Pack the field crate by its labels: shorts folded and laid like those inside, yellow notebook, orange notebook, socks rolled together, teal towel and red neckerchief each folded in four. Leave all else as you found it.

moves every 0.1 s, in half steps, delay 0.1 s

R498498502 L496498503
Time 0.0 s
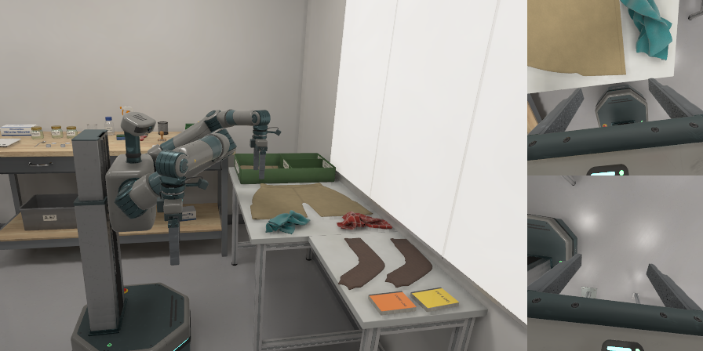C518 R446641488500600500520500402128e467577569 L504635663500600500520500402128e445583722

L491488525502500498500
L482472561503500495500
L475458594505500493500
L469450613505500491500e451476580
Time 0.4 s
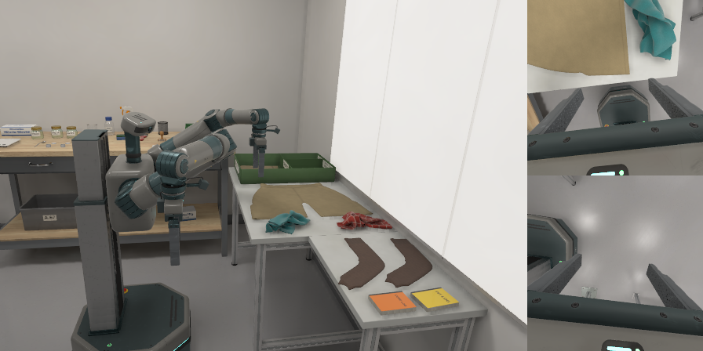C518 R446641488499600500520500402128e467577569 L503633669501600501521501402128e443582725

L468448618505500491500e447476580
L468448618507498491500e444478577
L470448617507498491500e446484572
L470448619507498493500e445486568
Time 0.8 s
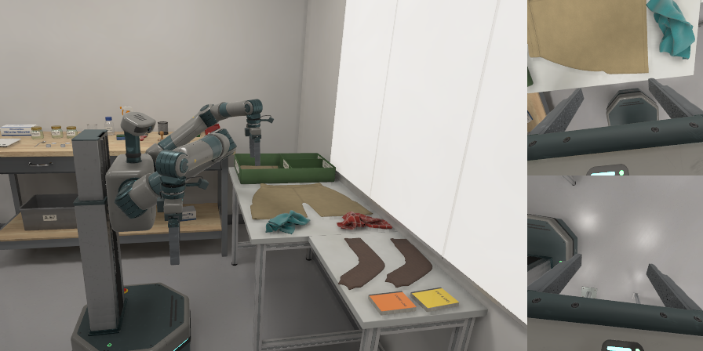C518 R446640488499600500520500402128e467577569 L499624688507600504521503402128e434578739

L470448619507500493500e445490566
L468448620507500493500e444492562
L468448618507500491500e440490559
L468448618507498491500e430478550
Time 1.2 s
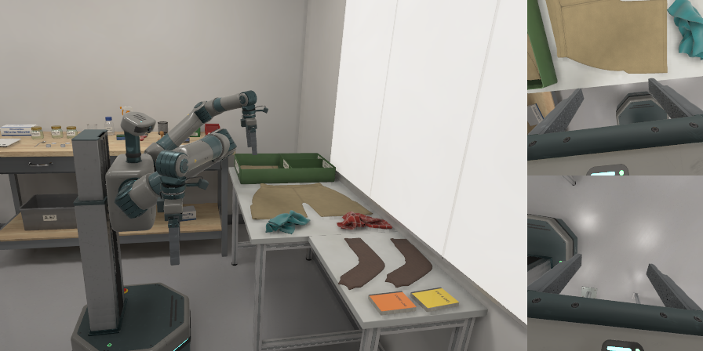C518 R446641488499600500520500402128e468578569 L494615710512599508521505402128e422575754

L468448618507498491500e429478544
L468446618507498491500e435486543
L468448618507500491500e435484537
L470448617507500491500e436482533
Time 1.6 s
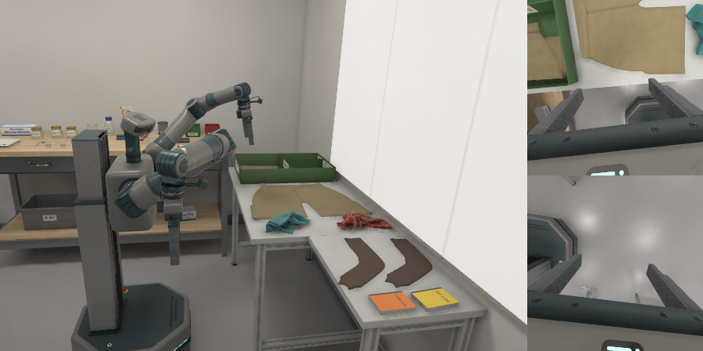C518 R445641488500600500520500402128e468578569 L490607727517598511522507403128e413573760

L470448617507500493500e440486531
L470446617507498491500
L468448618509498491500
R498498500 L468448618509498491500
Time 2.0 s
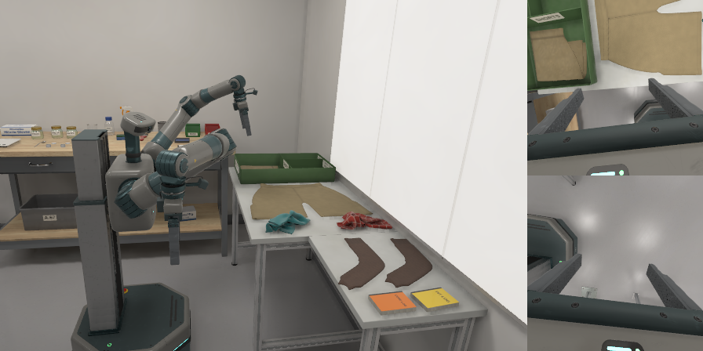C518 R446640488500600500520500402128e468577569 L486599747521597515523509403128e402571766

L468448618509498491500e461504524
L470448615507500491500e462502519
L475458592507500493500e474500514
L484474557
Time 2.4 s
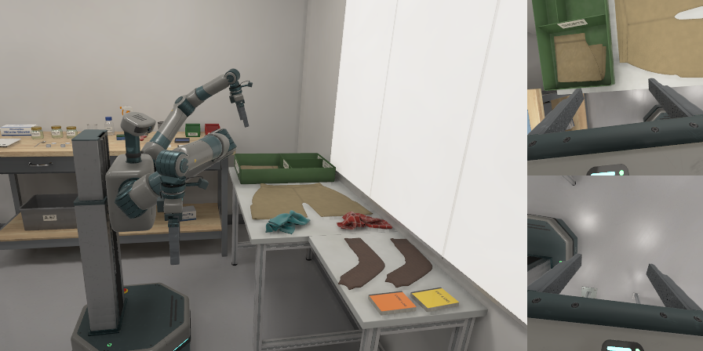C518 R445640488500600500520500402128e468578569 L481590766526595518524512404128e394572771

hold
hold
hold
hold
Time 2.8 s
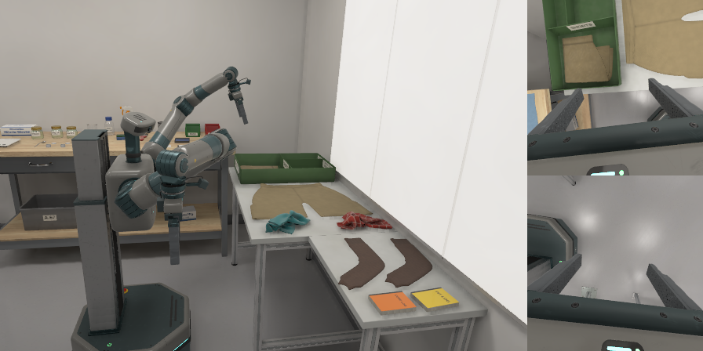C518 R446640488499600500520500402128e468578569 L480588771527594520524513404128e392572773

hold
hold
L496496499
hold
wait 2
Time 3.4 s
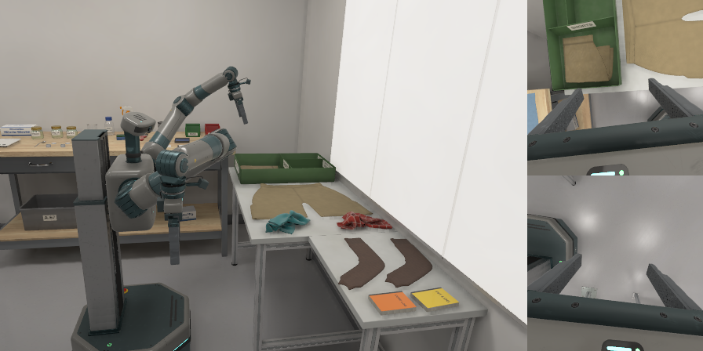C518 R446640488500600500520500402128e468577569 L480588771527594520524513404128e392572773

hold
R498494500 L498494500
R498482498e502486502 L498482500e504484497
R498464498e502468502 L498464498e504466497
R498446498e500452502 L496446499e506450497
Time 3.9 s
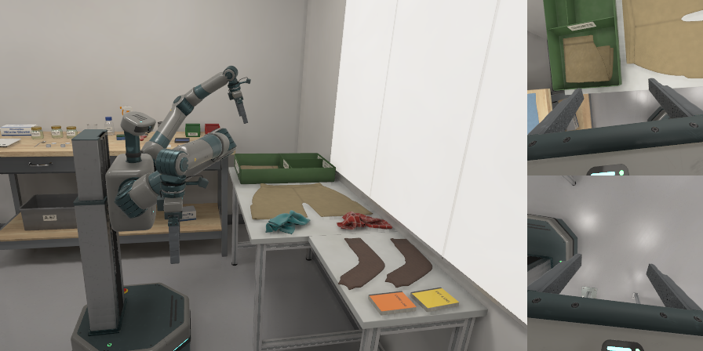C518 R446639488499600500520500402128e467577569 L480587771527594520524513404128e392571772

R496436501e500446502 L496436499e507444495
R498436500e500446502 L496434501e507442493
R498442500e500448502 L498440500e507444495
R498446500e502448502 L498444500e506446497
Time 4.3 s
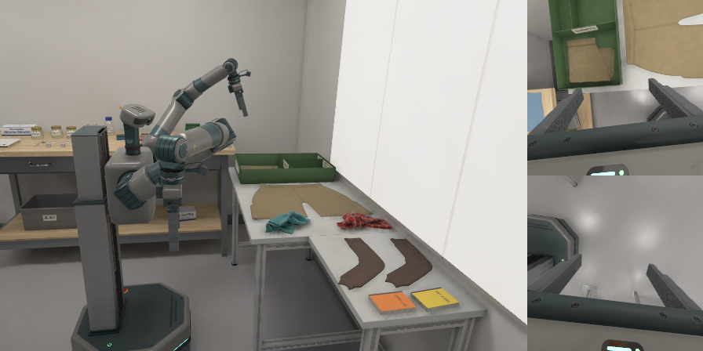C518 R445629488500600500520500402128e467568569 L480577771527594520524513404128e392562772

R498446500e502448502 L498446498e504448499
R498444500e502448502 L498444498e504446499
R498446498e502448502 L498446498e504448499
R498456498e504452501 L498456500e503452504
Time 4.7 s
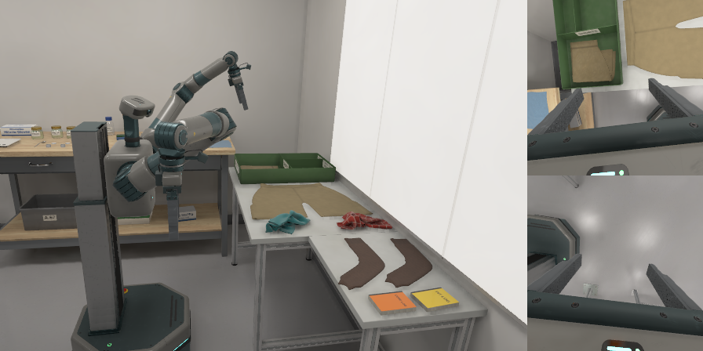C518 R445620488500600500520500402128e467559569 L480568771527594520524513404128e392553772

R498472498e506468501 L498472500e501466506
hold
R498496500
hold
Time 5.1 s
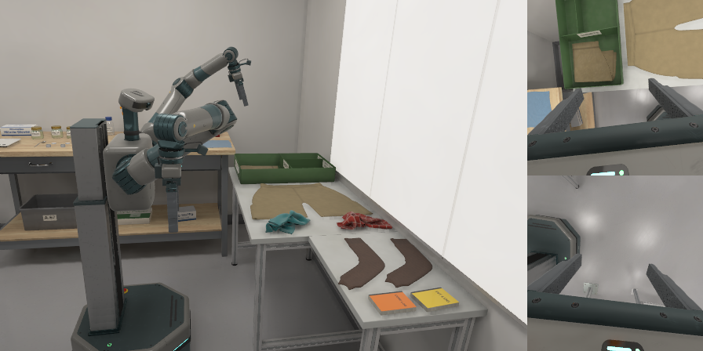C518 R445615488500600500520500402128e468553569 L480563771527594520524514404128e392547773

hold
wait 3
R498500498
R497504496
R495506495498502502500e512516498
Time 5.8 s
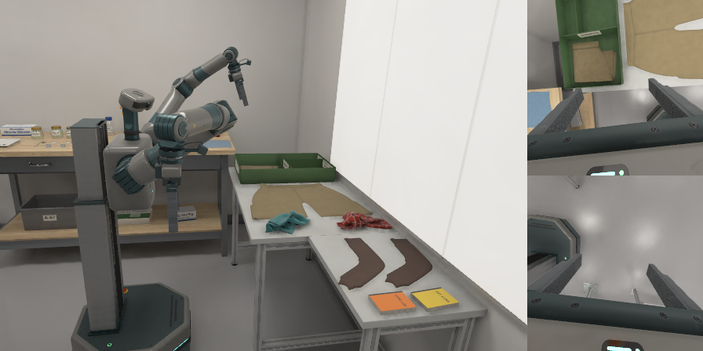C518 R445616488500600500520500402128e468553569 L480563771527594520524513404128e392547773

R495510493e516524498
R493512493496502503500e520528497
R493516491496502503500e520530495
R490516489497502505500e522534495
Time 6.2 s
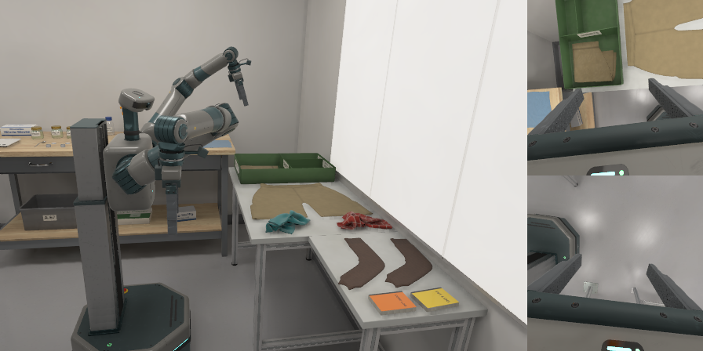C518 R445617487498600499519499402128e469555568 L480563771527594520524513404128e392547773

R490518485497504506500e523540491
R488520484495504507500e525546490
R487524482495504507500e529552488
R483526480493504507500e529556488
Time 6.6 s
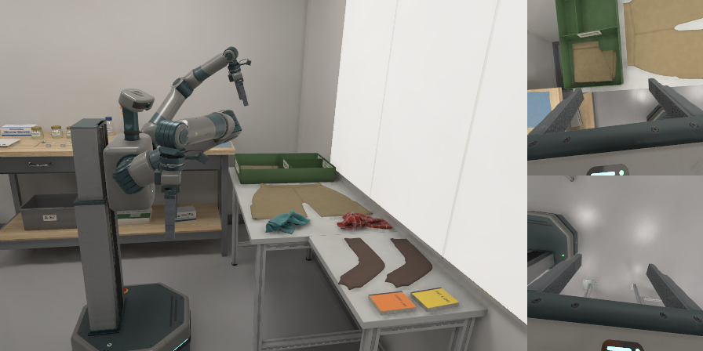C518 R444620485495600497518498402128e473561566 L480563771527594520524513404128e392547772

R483526478493502507500e530560486
R479526477491504509500e528564484
R476526475491504509500e530572482
R474526471489504510500e527576480
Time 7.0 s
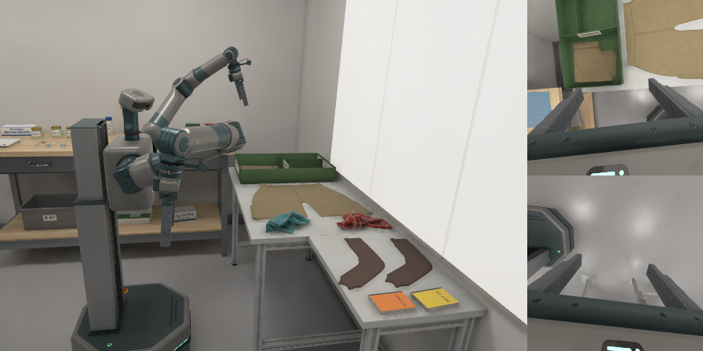C518 R441625481490599493516494401128e478573563 L480563771527594520524513404128e392547773

R472526470488504512500e527582480
R469524468488504512500e525584478
R467522466486504512500e523590475
R463520465484502514500e518592473
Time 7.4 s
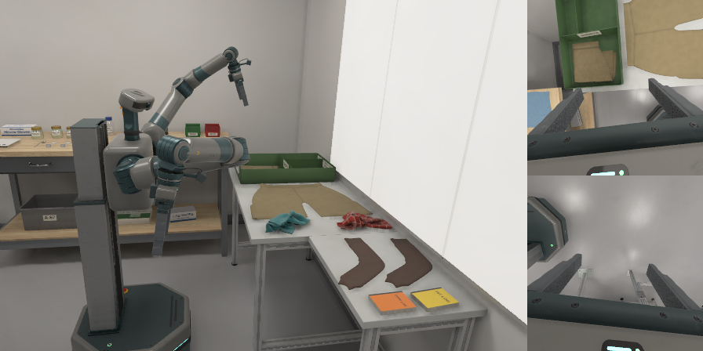C518 R437629477484598487514489402128e482583560 L480563771527594520524513404128e392547772

R458518461484502514500e516598471
R458512459482502517500e512598472
R456508460480500517500e508604469
R454504458480500517500e503608467
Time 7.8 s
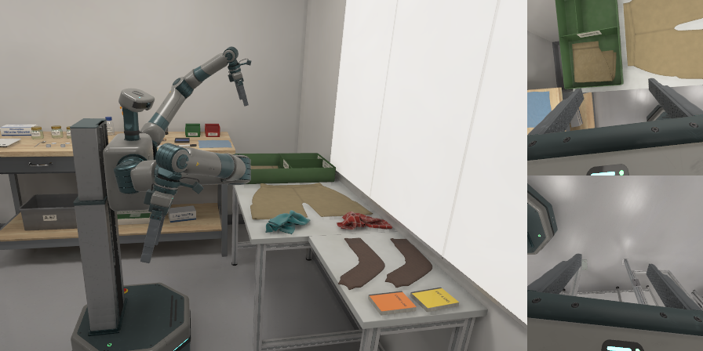C518 R431632471476595479514482403128e484598554 L480563771527594520524513404128e392547773

R452498458478500519500e497606462
R451492456476498519500e490606461
R451486456477496521500e487608462
R451480456475496524500e480610460
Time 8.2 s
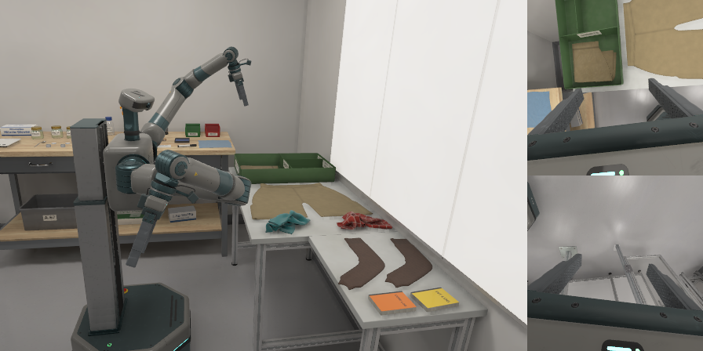C518 R422632463465587466518470406128e483619546 L480563771527594520524513404128e392547773

R454474458475494526500e474612459
R456466458473492526500e465608452
R460458459474492528500e461604455
R462450461472490528500e455600452
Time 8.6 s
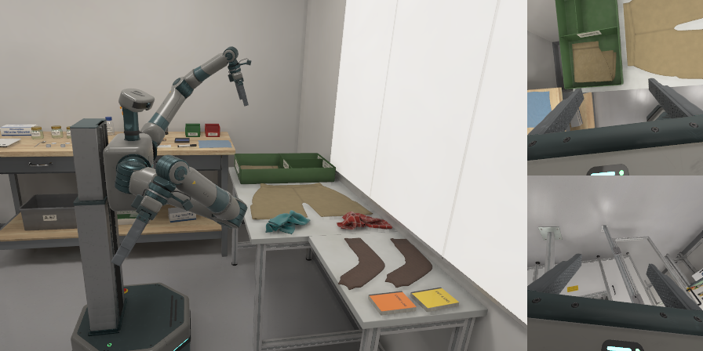C518 R416629457455577454525462411128e480633540 L480563771527594520524513404128e392547772

R469444464472488530500e449596451
R473438465472486532500e442594448
R479434469472486534500e436588448
R488428471473484536500e432582447
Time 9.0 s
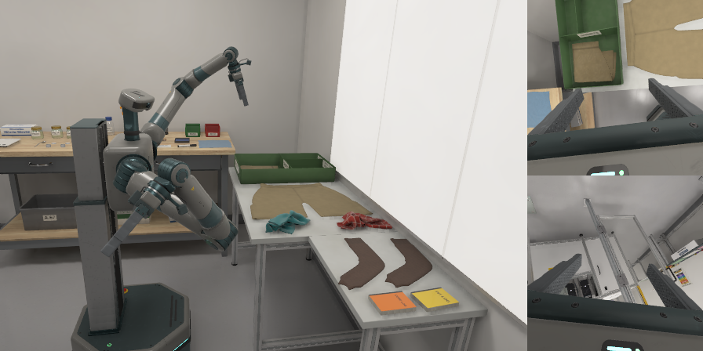C518 R410621450447560440538454420128e471649532 L480563771527594520524513404128e392547772

R495424477473484538500e428578448
R503420481473482538500e424572446
R514420486473480540500e420564447
R523418491474480542500e418556445
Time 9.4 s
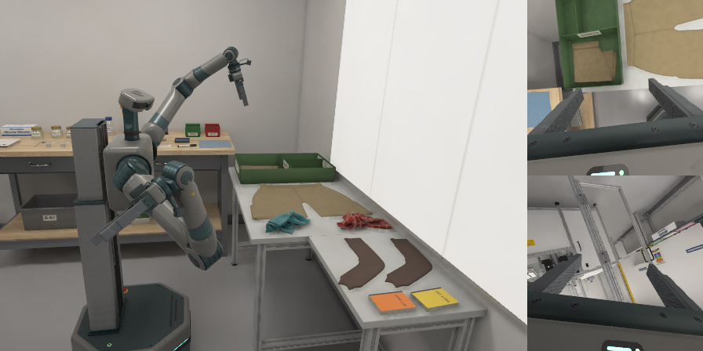C518 R410607446442535426557453433128e456664520 L480563771527594520524513404128e392547772

R532420496476478544500e416550445
R542422500476478546500e416542447
R551426505476478546500e414534447
R562432509478478547500e414528449
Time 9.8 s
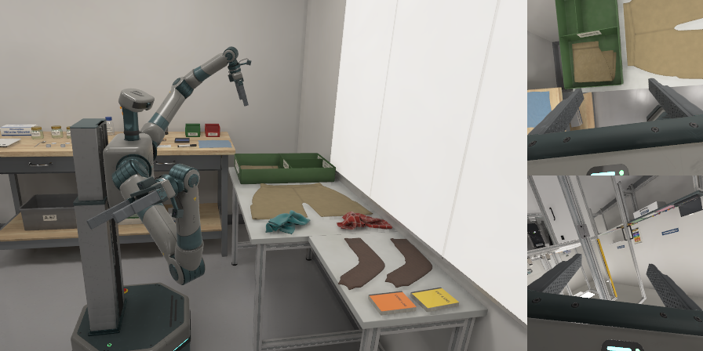C518 R414595445445512417574460445128e445670514 L480563771527594520524513404128e392547772

R569438515479478549500e414520449
R577446519481476551500e416512449
R584456523483476551500e418508451
R590468522485478549500e421502455
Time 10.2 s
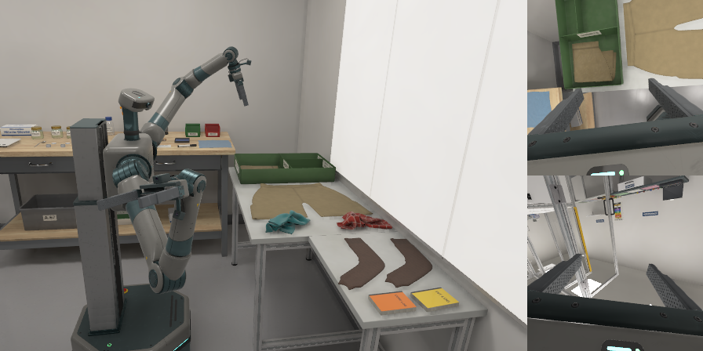C518 R426585447456488411589478459128e431674505 L480563771527594520524513404128e392547772

R594486519486478546500e423498458
R595506513490478542500e426498464
R596528505493478537500e429500468
R592548497497478533500e429500472
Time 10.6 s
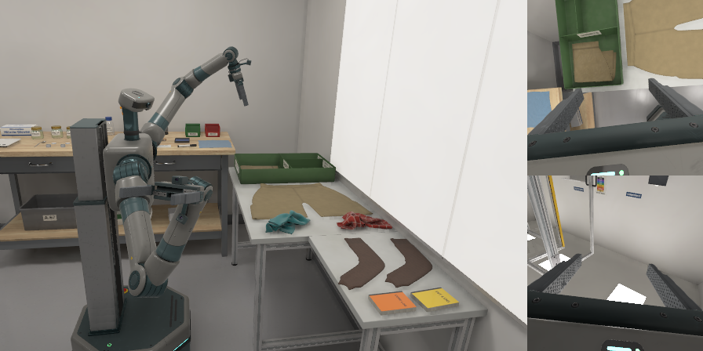C518 R444582450476470408596503474128e415674497 L480563771527594520524513404128e392547772

R585564490502478528500e434500475
R576578483506478525500e436498479
R568588478509480521500e439498480
R559596474511482519500e439496482
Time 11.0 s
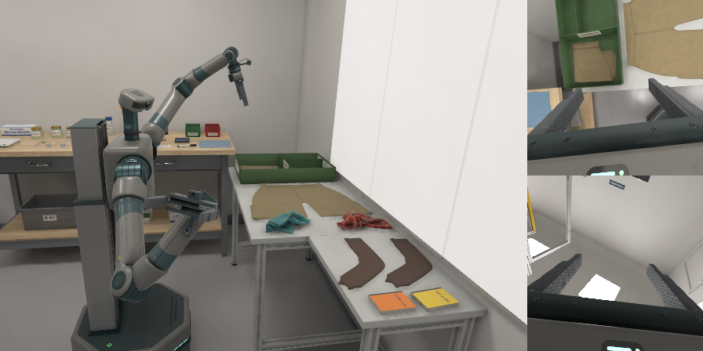C518 R457592448490467406597518484128e406674494 L480563771527594520524513404128e392547772

R548602471514486514500e443494484
R536606471516488512500e445492485
R526608470516490512500e445492485
R518606469516492510500e448492487
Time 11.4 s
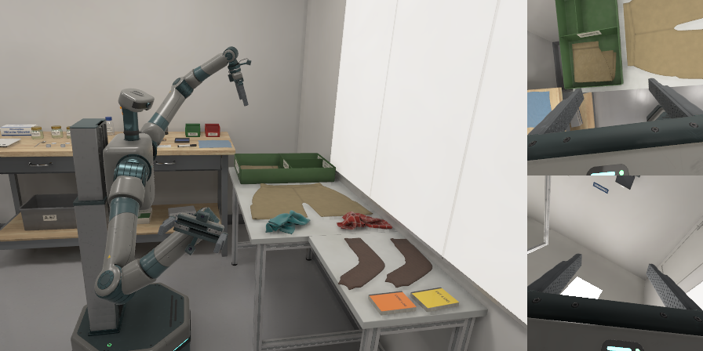C518 R466611443502474403596528495128e394673491 L480563771527594520524513404128e392547772

R510604468518492510500e450490489
R504600469518494510500e454488488
R496596472517496508500e456486488
R490590473515498508500e460486489
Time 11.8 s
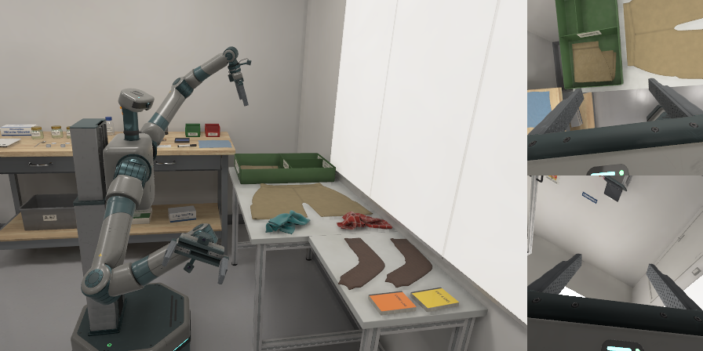C518 R468626438507482402594533501128e387672489 L480563771527594520524514404128e392547772

R485584476513500506500e462484491
R481578476513502506500e466484491
R479574479513502506500e469484492
R477566479513502504500e473486492
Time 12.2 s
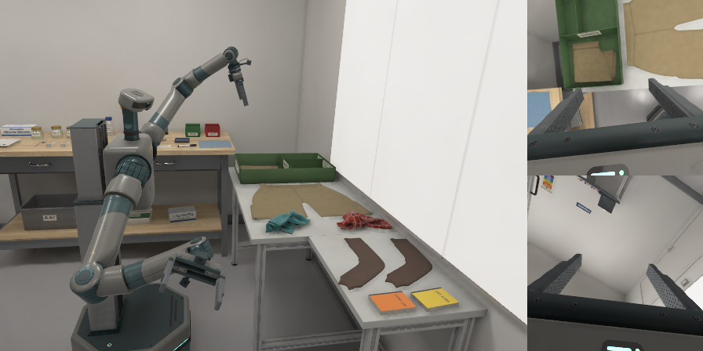C518 R467641434508490401593537504128e380670488 L480563771527594520524514404128e392547772

R477560481511502505500e475486493
R475554483509502505500e477486493
R476548485509502505500e479486495
R478542487508504503500e483488494
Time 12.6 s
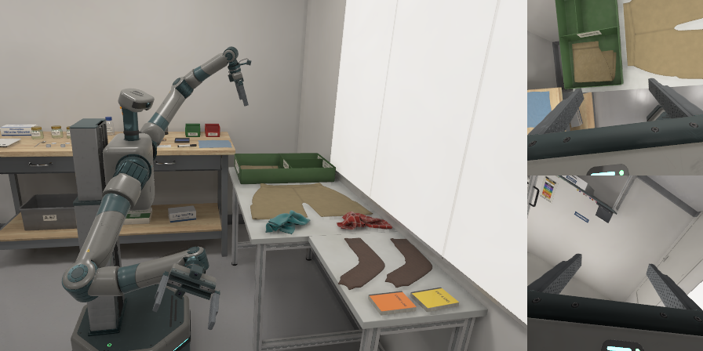C518 R463652430507496400592539505128e375668487 L480563771527594520524513404128e392547772

R480536489e487490496
R482530490504502501500e489490495
R483524492504502501500e490492497
R485518494504502501500e492494497
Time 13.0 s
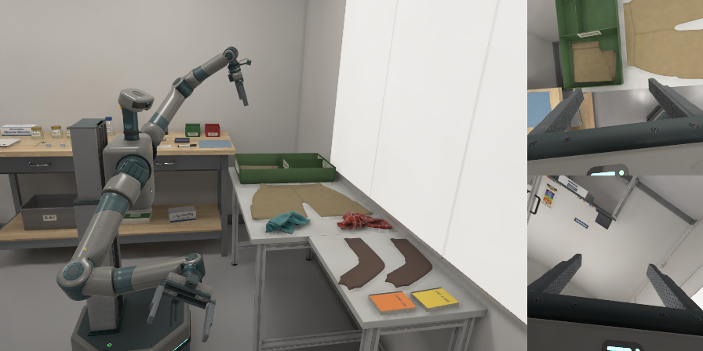C518 R460659428506500400591540505128e372666486 L480563771527594520524514404128e392547772

R487512496e496496499
R492508497
hold
hold
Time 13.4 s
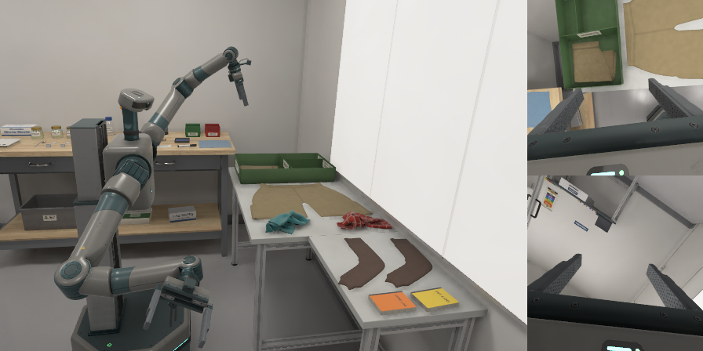C518 R458662427505502400591541505128e370665486 L480563771527594520524514404128e392547772

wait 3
R496496503
R496494503
hold
hold
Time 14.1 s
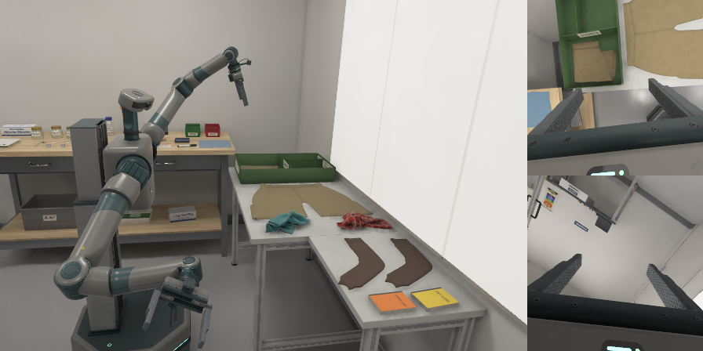C518 R458662427505502400591541505128e370665486 L480563771527594520524514404128e392547772

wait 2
R502498502
R515498506500496500500
R538496511500488500500
R563496517498480500500
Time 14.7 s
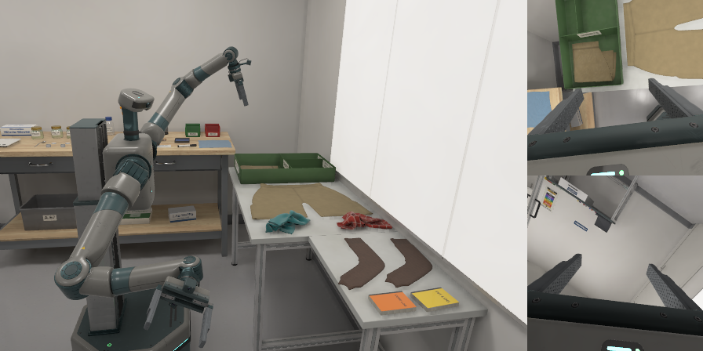C518 R460662428507502400591541507128e371665486 L480563771527594520524514404128e392547772

R588494526498472500500
R614494536498466500500
R636490550496458501500
R656486563496450501500
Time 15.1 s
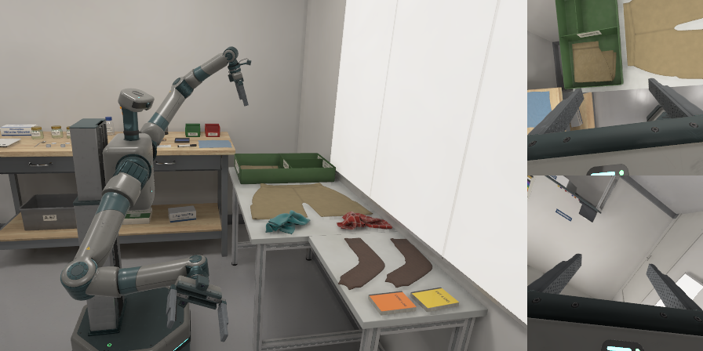C518 R475661432521501402589541520128e375665485 L480563771527594520524514404128e392547772

R671482579494442501500
R681478598492436499500
R688474617492432499500
R689472635490428499500
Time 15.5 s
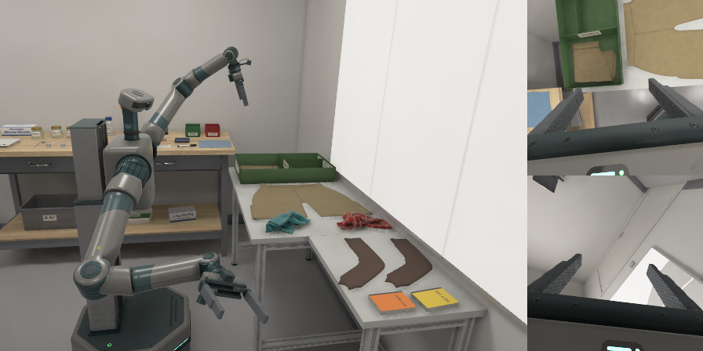C518 R503659444551498414578543545128e385663485 L480563771527594520524514404128e392547772

R683470652490426501500
R671470666488422502500
R654474676486422504500
R635478683487420506500
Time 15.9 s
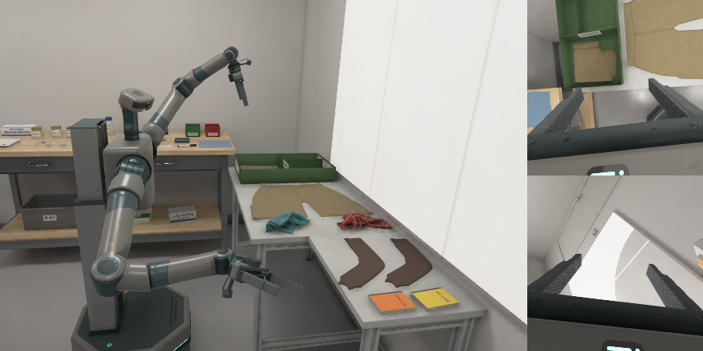C518 R534655468581494441555547570128e397660484 L480563771527594520524514404128e392547772

R615484684485422508500e555450492
R592492679485422510500e549446491
R570498670486426512500e547442491
R548506657486430514500e541442492
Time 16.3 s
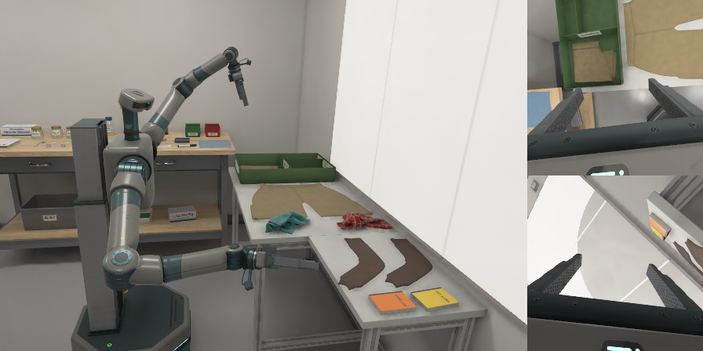C518 R555653501599495486515556582128e408651483 L480563771527594520524514404128e392547772

R526512642486434516500
R509520624486438518500
R493524606487444520500
R482526587487448520500
